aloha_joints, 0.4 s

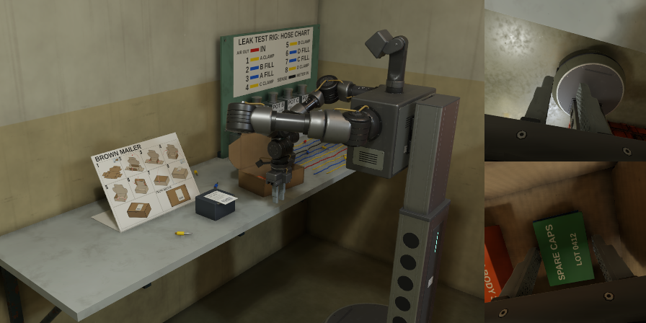R joints 93 -2 -121 81 -61 -6 4, 571 -33 830, 23 -4 -97, -17 -99 0, 65. L joints 98 40 -117 136 -70 -11 3, 365 264 881, 0 0 -100, 0 -100 0, 30. Torso joints 735. Base. Camera -714 1820 1721, 59 -73 -34, -77 -63 1
[1.708, 0.697, -2.040, 2.382, -1.226, -0.194, 0.054, 0.28, 1.619, -0.042, -2.112, 1.413, -1.057, -0.110, 0.076, 0.59, 0.735, 0.000, 0.000, 0.000]

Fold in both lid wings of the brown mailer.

[1.727, 0.701, -2.024, 2.360, -1.225, -0.159, -0.028, 0.28, 1.630, -0.039, -2.105, 1.423, -1.065, -0.106, 0.081, 0.59, 0.735, 0.000, 0.000, 0.000]
